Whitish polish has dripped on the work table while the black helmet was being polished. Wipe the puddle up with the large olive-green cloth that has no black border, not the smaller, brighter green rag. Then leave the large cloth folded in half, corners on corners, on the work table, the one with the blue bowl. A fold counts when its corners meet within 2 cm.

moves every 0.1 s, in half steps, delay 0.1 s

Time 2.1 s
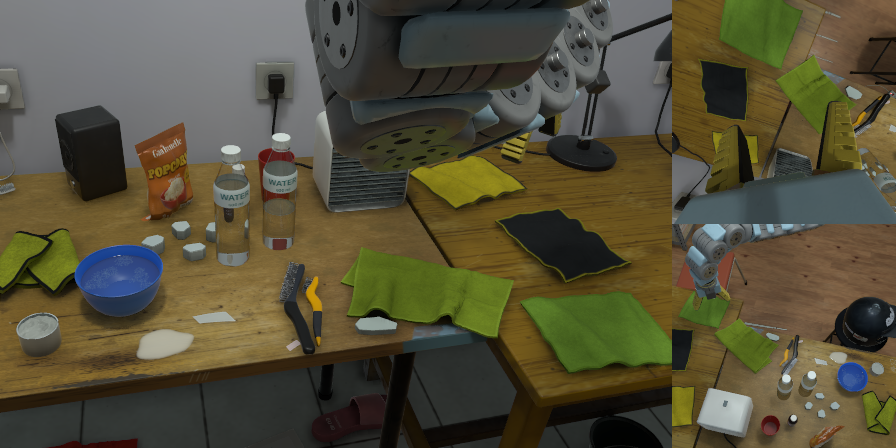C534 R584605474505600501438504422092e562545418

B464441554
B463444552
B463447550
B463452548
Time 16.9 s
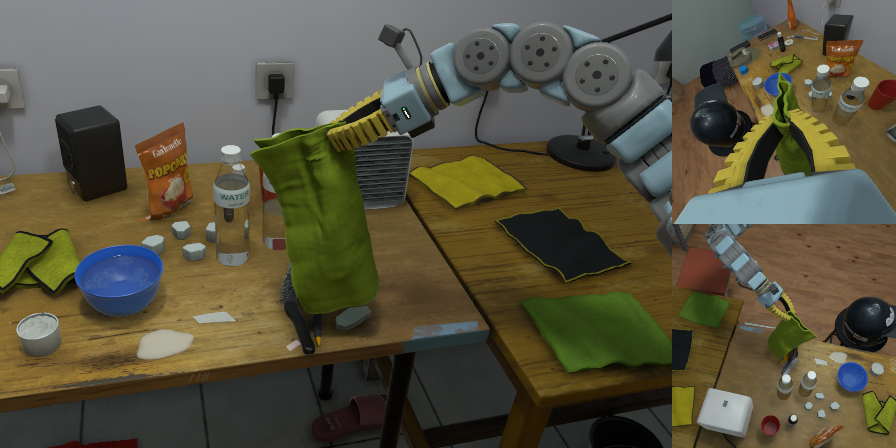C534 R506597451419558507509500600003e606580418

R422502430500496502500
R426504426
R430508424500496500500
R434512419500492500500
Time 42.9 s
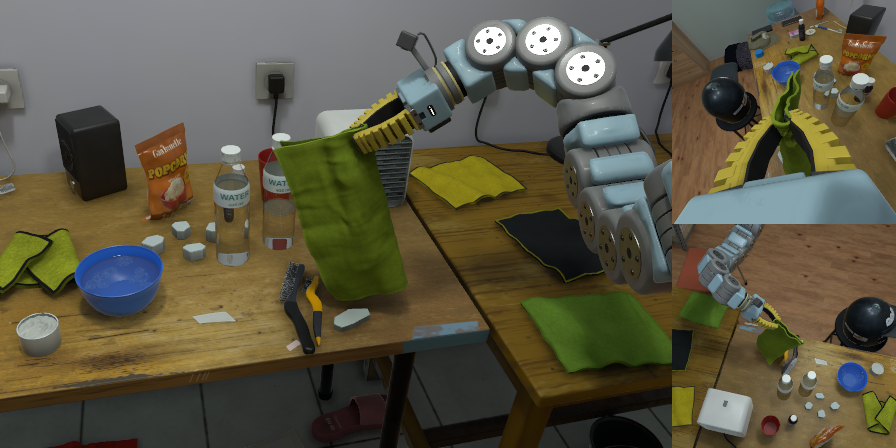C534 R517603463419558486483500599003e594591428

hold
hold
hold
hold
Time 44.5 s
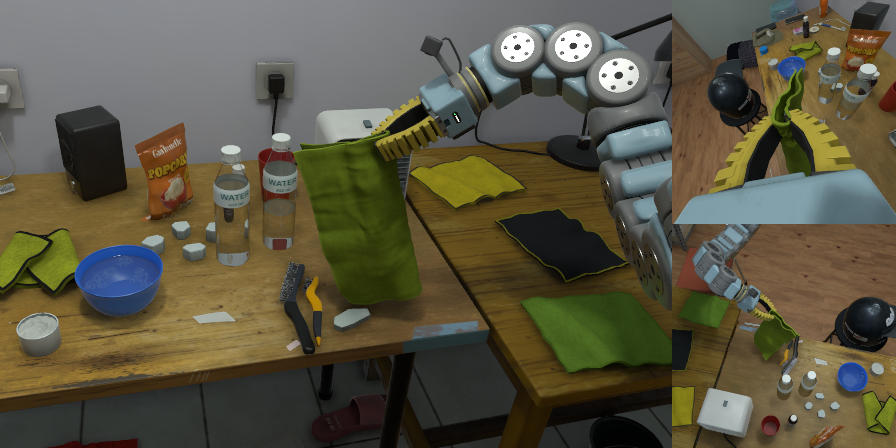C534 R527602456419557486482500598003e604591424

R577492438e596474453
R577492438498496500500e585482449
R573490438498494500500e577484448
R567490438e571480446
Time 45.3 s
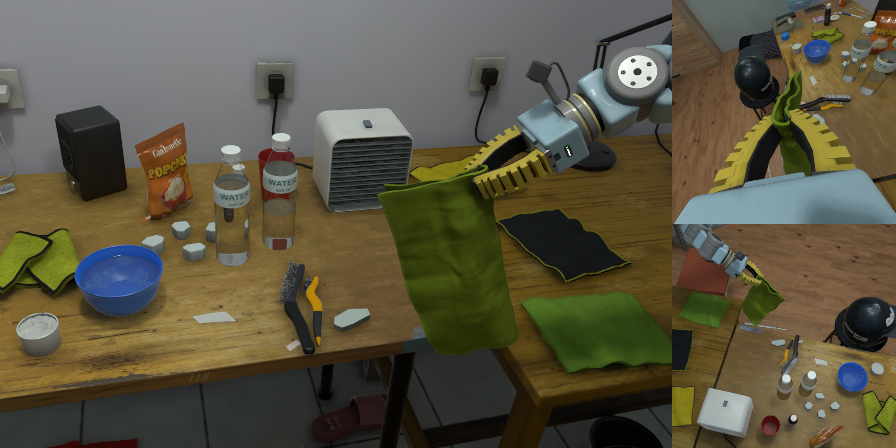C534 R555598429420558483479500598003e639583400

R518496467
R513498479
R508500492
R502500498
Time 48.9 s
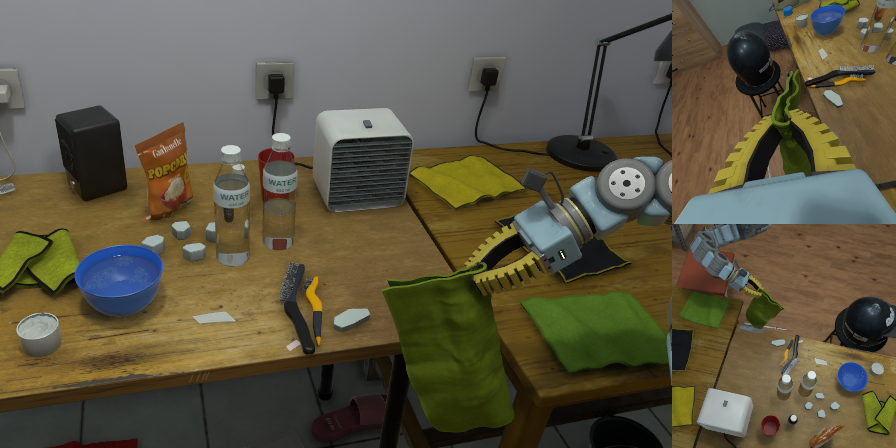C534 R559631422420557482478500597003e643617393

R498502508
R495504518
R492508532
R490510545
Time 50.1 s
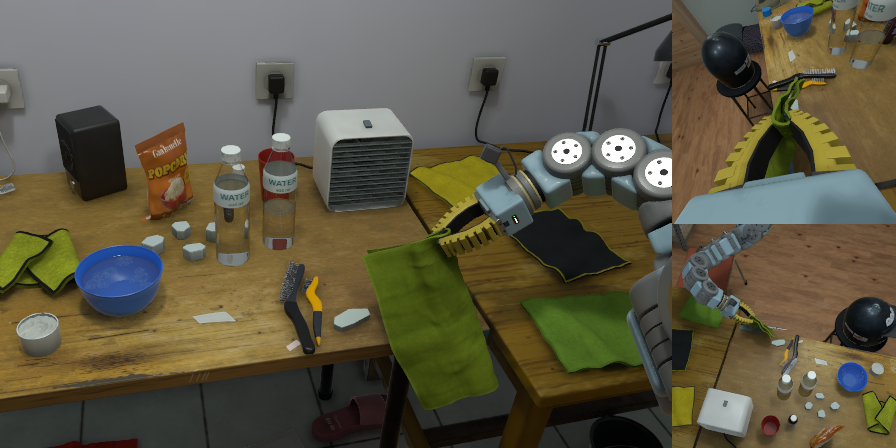C534 R552639455420557481477500597003e629617417

R484518573
R486520575502504498500
R488520577502508498500
R488522575502512498500
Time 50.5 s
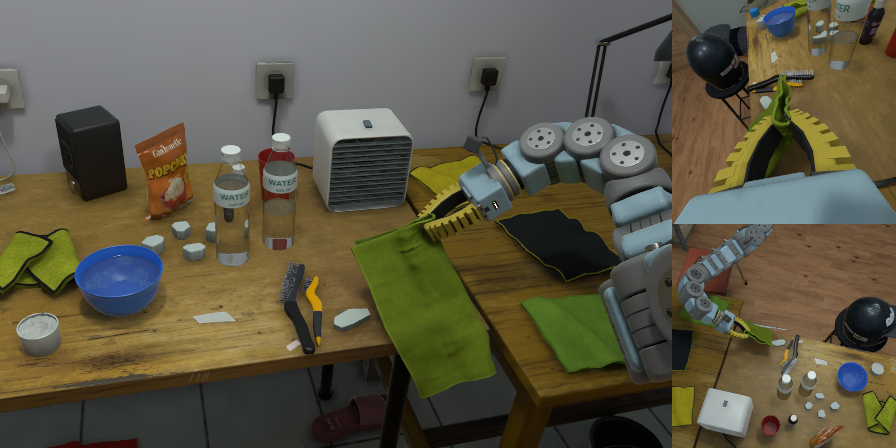C534 R549644471420557481478501598003e619616428

R490524575504516498500
R492526575504518498500
R494526576504520496500
R494528576502520496500
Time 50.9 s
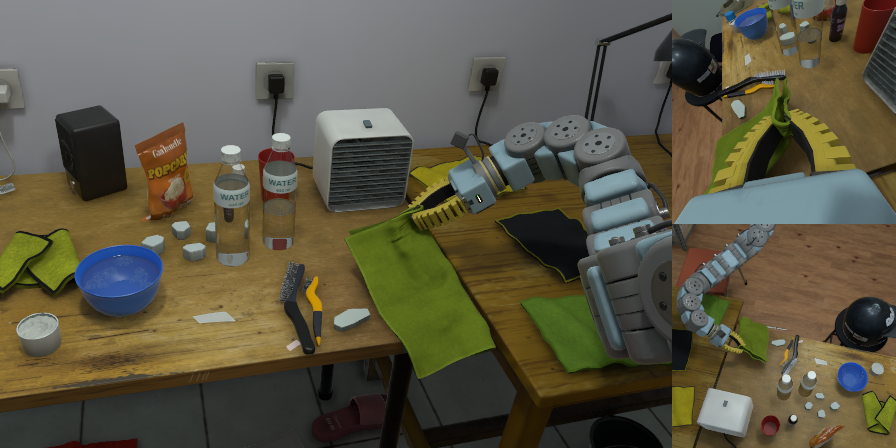C534 R546650487419558490488501599003e610615436

R496532572502520496500
R496532574504522496500
R498538572502524494500
R502538570502524492500
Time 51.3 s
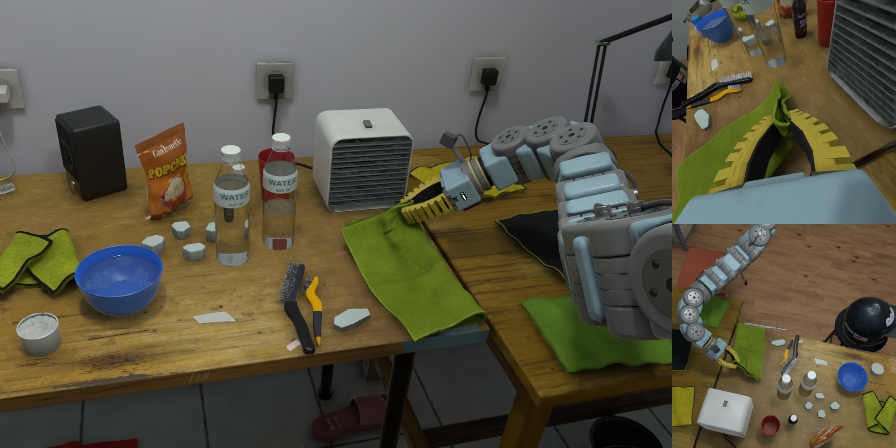C534 R545657502419559501502501600003e601611444

R503540566502524492500
R503540562504522492500
R502538548502518494500
R504530538502516494500
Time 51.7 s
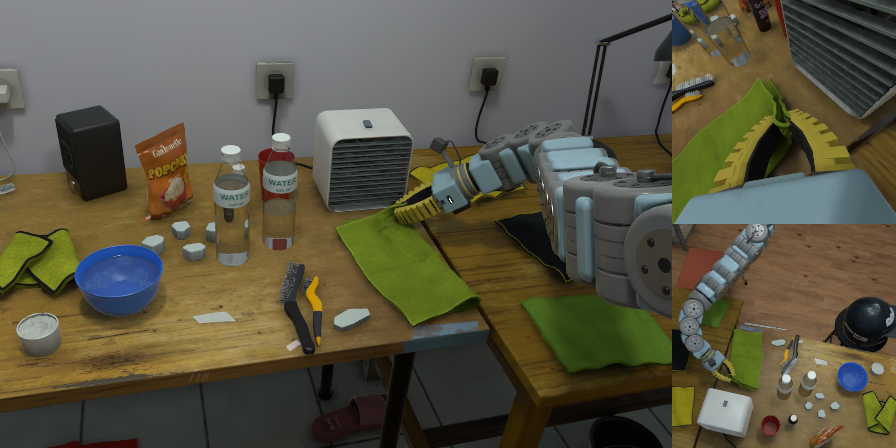C534 R544666515423562512516501599003e594606452

R505522526
R505512516502506496500
hold
hold
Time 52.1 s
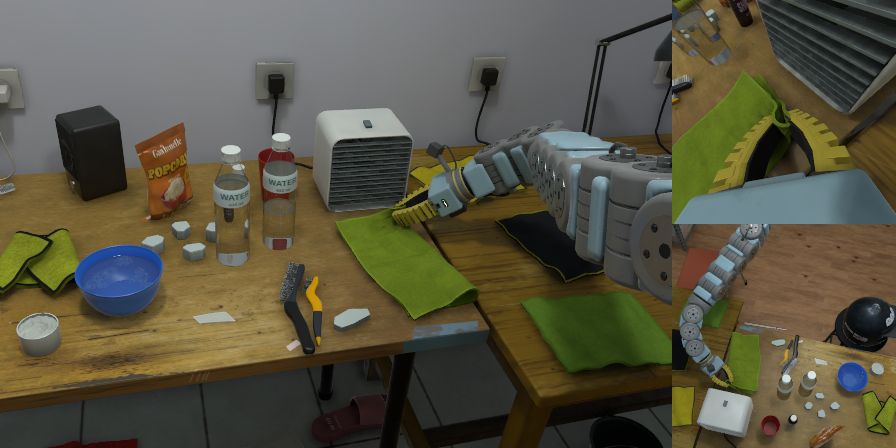C534 R545670519425564517522500598003e594604456

hold
R500500502
hold
R500500502500500500505
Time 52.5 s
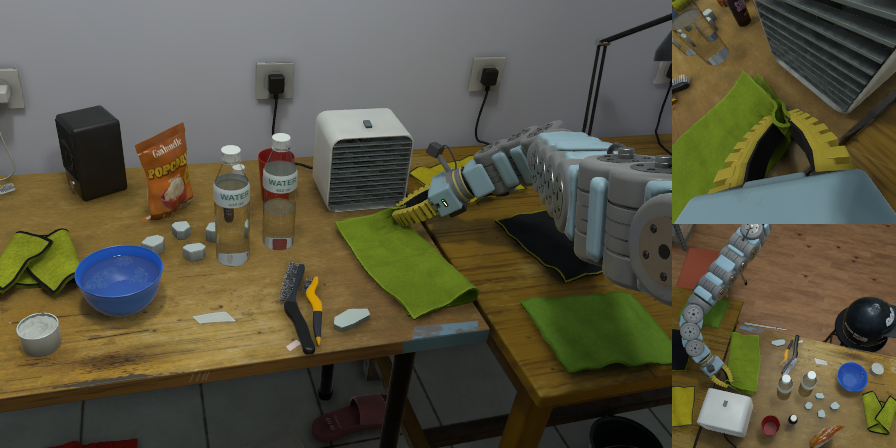C534 R545671519426565517522500597003e593604456

hold
R500498500500500500510
hold
R500498500500500500511
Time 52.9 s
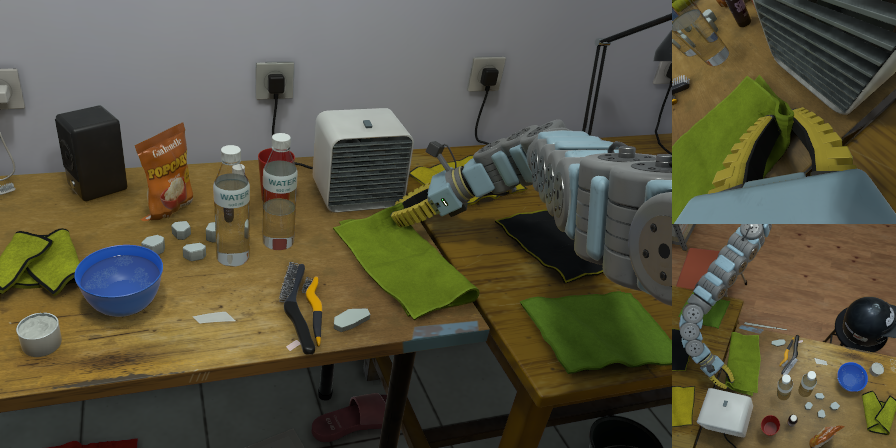C534 R545670519426565517522500597017e593604456

R502488502
R502478500500500500506e495496490
R504466494
R503460486500500500504
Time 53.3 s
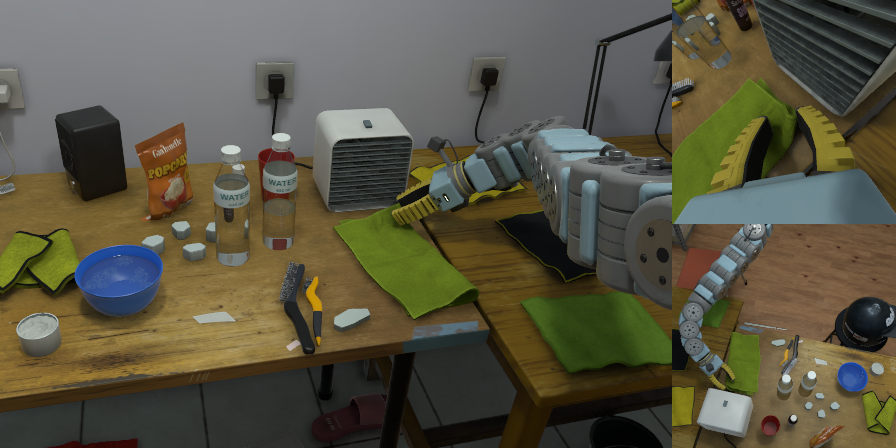C534 R545667519426565517523500597035e593603455

R497460476498500498500
R494464470498500496500
R492468466498500496504
R492478468498500496500
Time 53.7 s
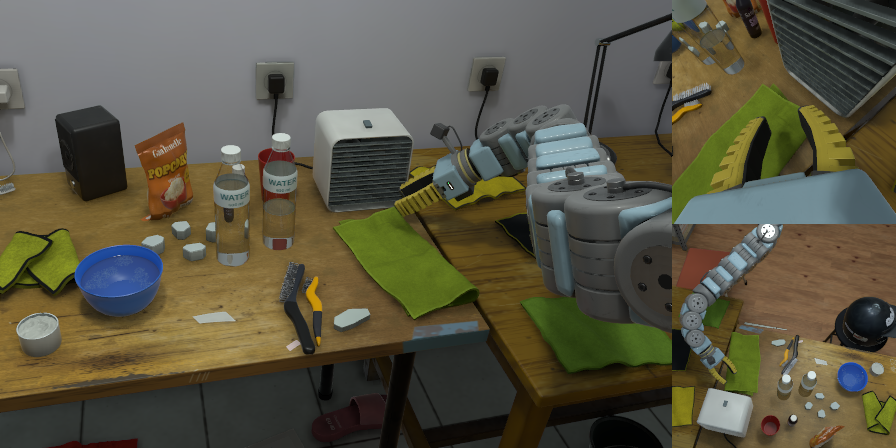C534 R545658514427567518523500597044e589600448

R491484472498500496500
R491488474498498496500e491496474
R495490476500500496500e503510474
R497490476500500496500e515518473
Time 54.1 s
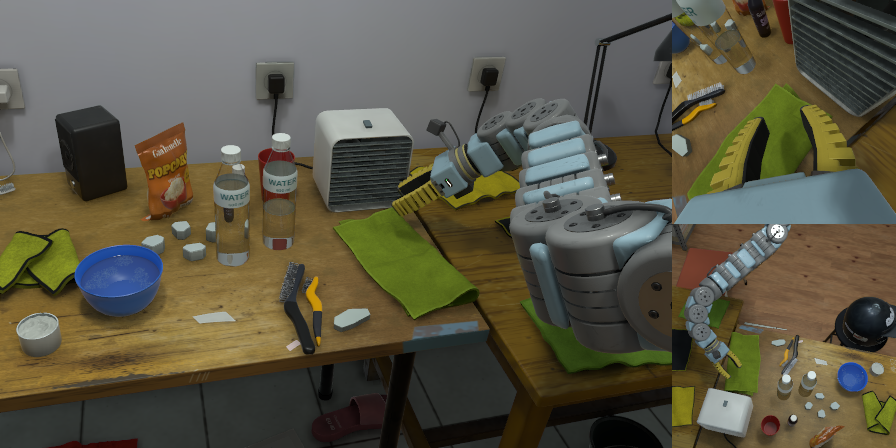C534 R543654508430569517523500597045e586598442

R497486478500500496500e535526474
R491486474498498496503e549532475
R490488462498498496500e553528477
R488484455498500496500e555520473
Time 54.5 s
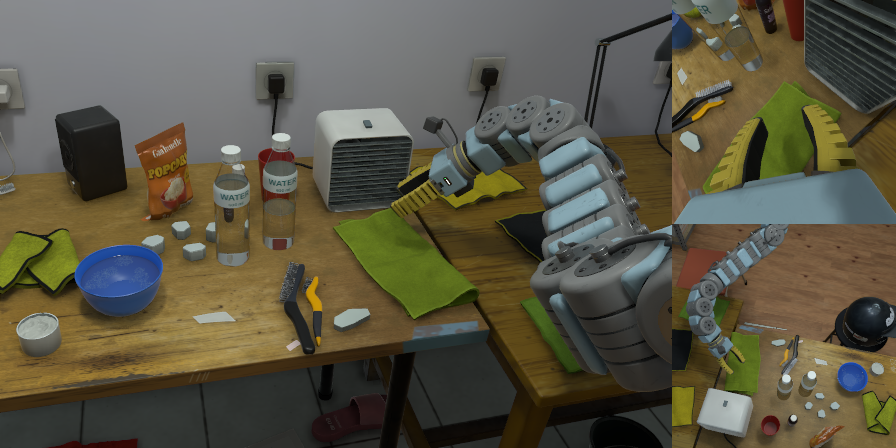C534 R542652502433572516523499597049e592603436

R488484455498500496500e545510476
R492486466498500498500e529502482
R495490480e520504495
R500494492
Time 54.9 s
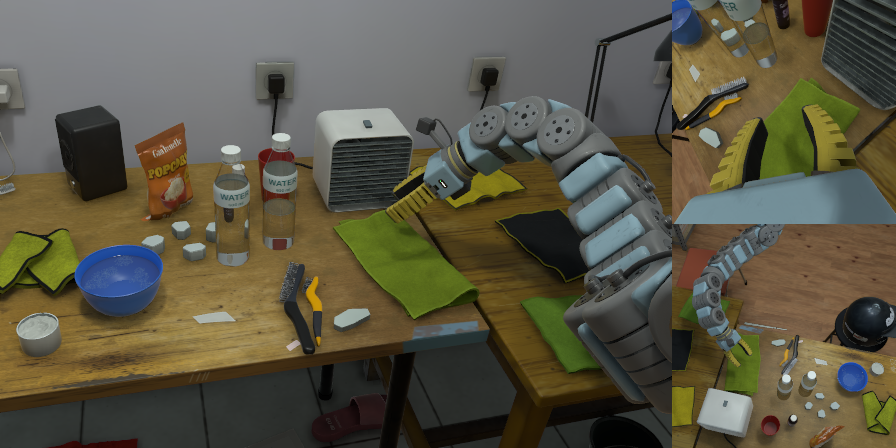C534 R539648493435575516523499597049e601605430

R502498500500498500500
hold
hold
R498498498
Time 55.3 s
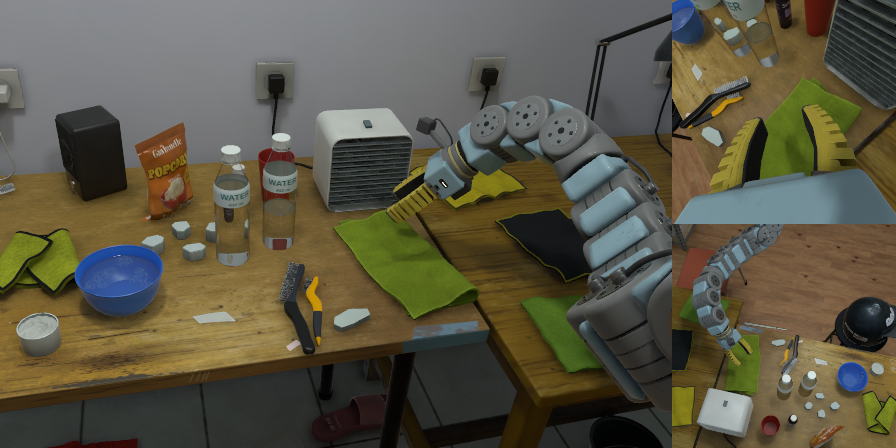C534 R539648493435575515522500597049e602606430

B500500499
R496500498 B500501498
R494500498 B500501497
R490500495500498500500 B500500496
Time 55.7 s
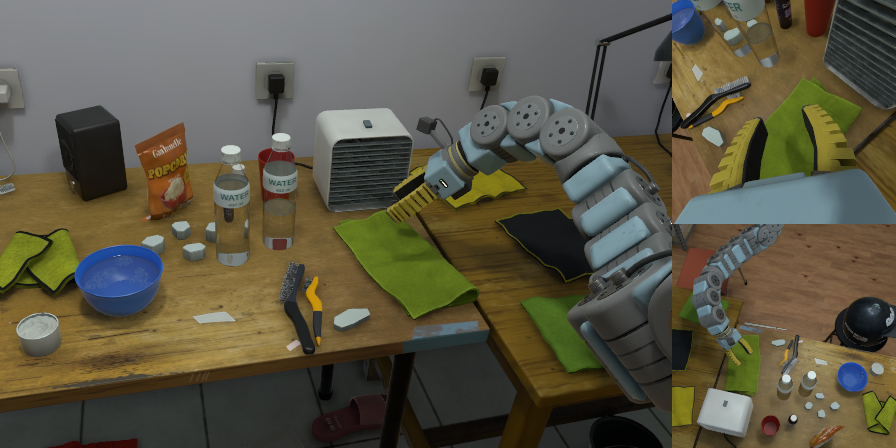C534 R539648492435575515523500597049e603606430

R488500497 B500500495
R488500493500498500500 B501500493
R483500489500496500500 B501500492
R482500493500496500500 B500501492
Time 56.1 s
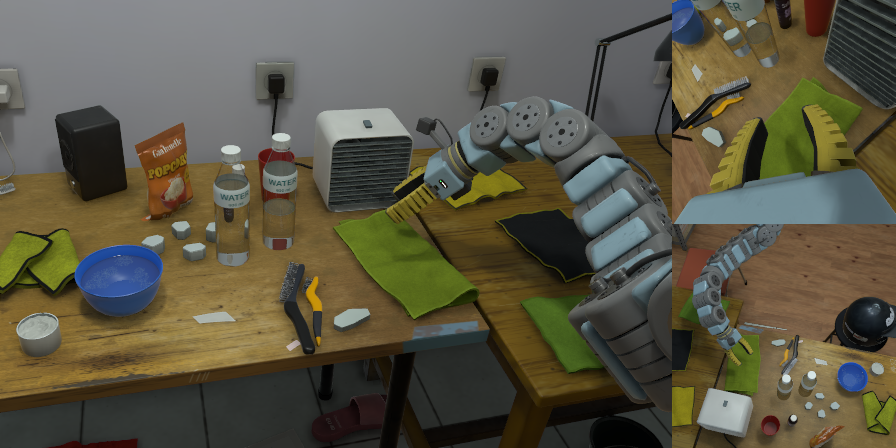C534 R539648493435575516523500597049e603606430

R481502489500496500500 B500501491
R479500487500496500500 B501500489
R477498489500496500500 B501500488
R475500487498494500500 B501501487
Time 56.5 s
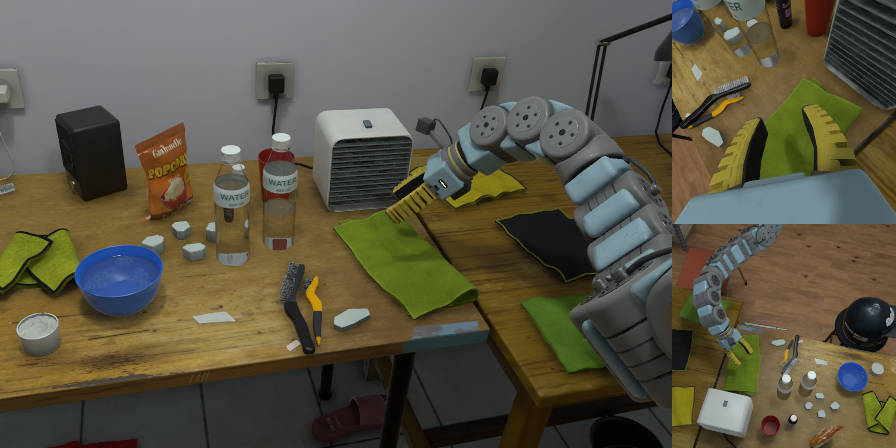C534 R539648493435575516523499597049e604606430

R473502483498494500500 B501501486
R469500486500494502500 B501501485
R469500484500494502500 B501501485
R467500482500494500500 B501501484
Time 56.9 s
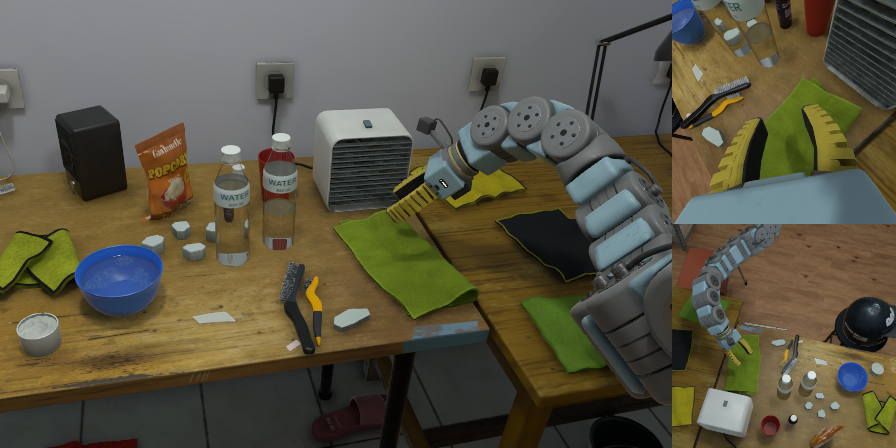C534 R539648493435574515523500597049e605607431

R463498482500492500500 B501501483
R463500480500492500500 B501501482
R463500480500492500500 B501501481
R461500480500492500500 B501501481
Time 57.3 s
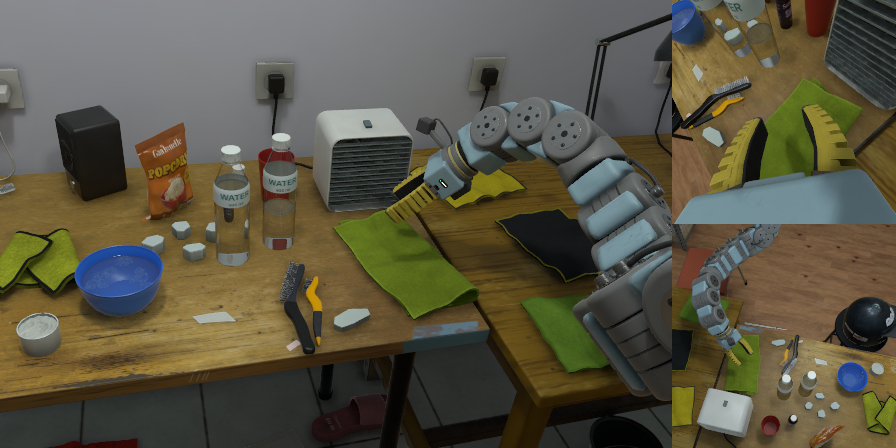C534 R539648492435575515523500597049e606608431

R461500480500492500500 B501501480
R459500478500492500500 B501501479
R459500476500492500500 B501501478
R455500476500492500500 B501501478
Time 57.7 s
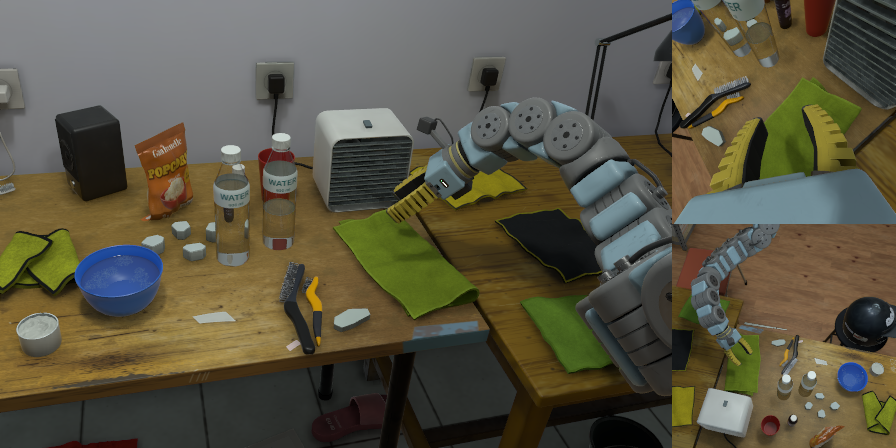C534 R540648493435575515523500597049e607608432

R455502476500492500500 B502502478
R453500474500490500500 B502502477
R451500475500490500500 B501502477
R455500476500490500500 B501501477
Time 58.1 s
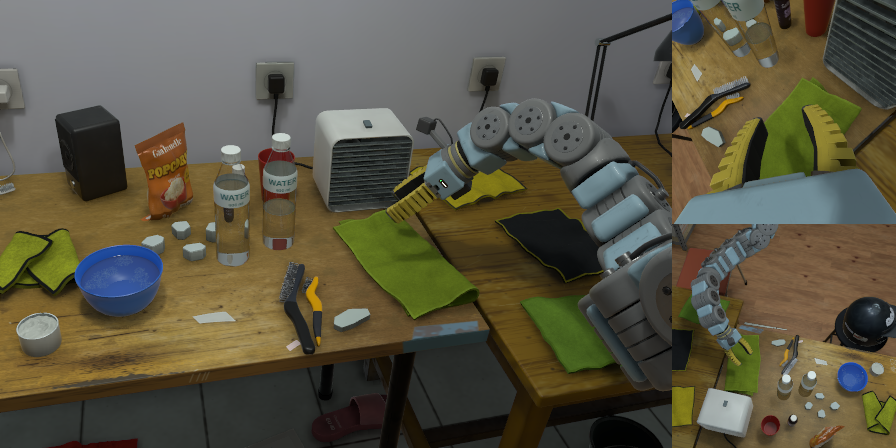C534 R539648493435575516523499597049e608609433

R455502474498490500500 B501501476
R453500476500490502500 B501502476
R453500474500490502500 B501502476
R451500475500490500500 B501502476
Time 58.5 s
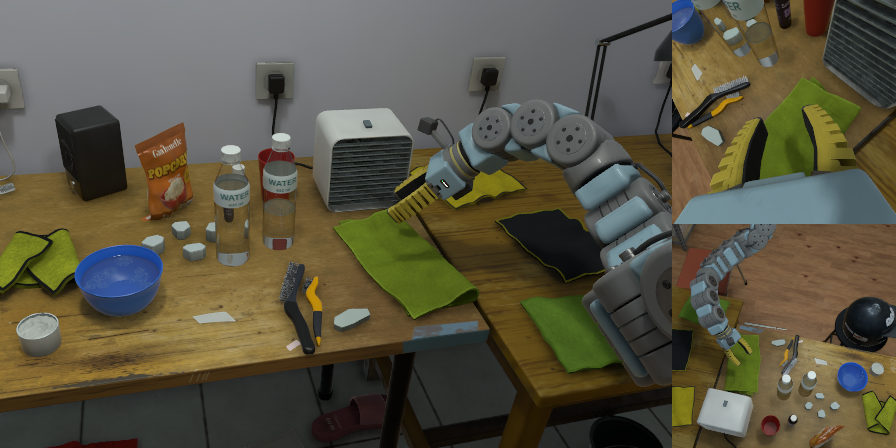C534 R540648493435574516523499597049e610610434

R449500475500490500500 B502502475
R449500475500490500500 B502502475
R451498477500490500500 B501502475
R453500474500490500500 B501501476
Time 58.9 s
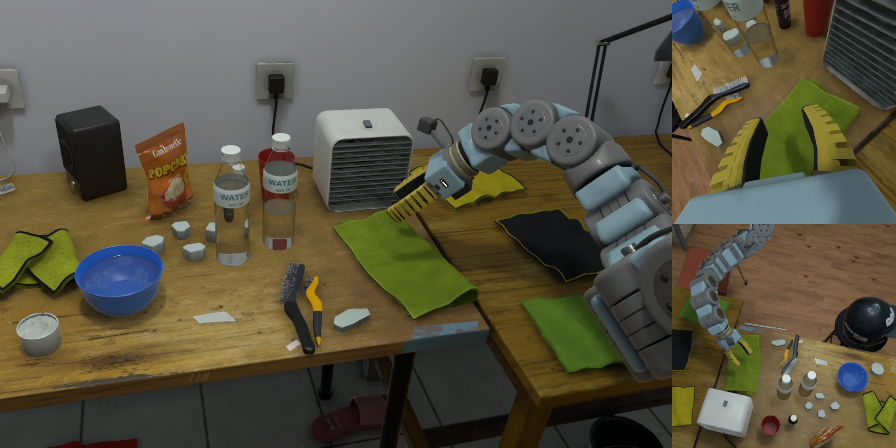C534 R540648493435575516523499597049e610611435

R451500475500490500500 B501501476
R451500477498492500500 B500502476
R453502474498492500500 B501502476
R453500476500490500500 B501502476
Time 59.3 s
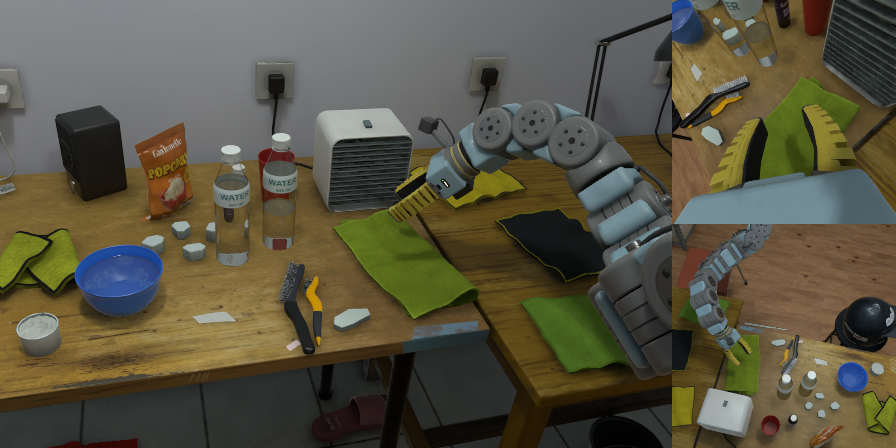C534 R540648493435575515523500597049e611612435

R451498481500490500500 B501502476
R455500474500490500500 B501502477
R453498480500492502500 B500502478
R455500478500492500500e478498499 B501502478
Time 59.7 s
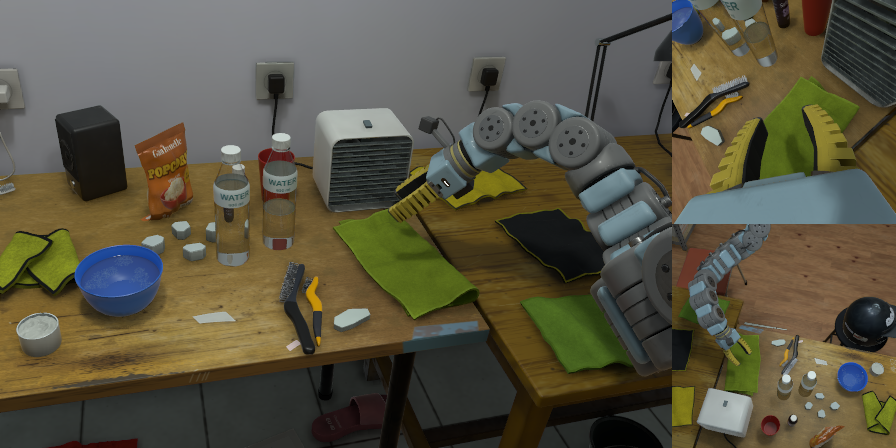C534 R540648493435575516523500597049e612613436

R457500478500490500500e476498503 B501501478
R457500480500490500500e476502503 B500501479
R461502478500492500500e476502501 B500502480
R459500480500492500500 B501502481
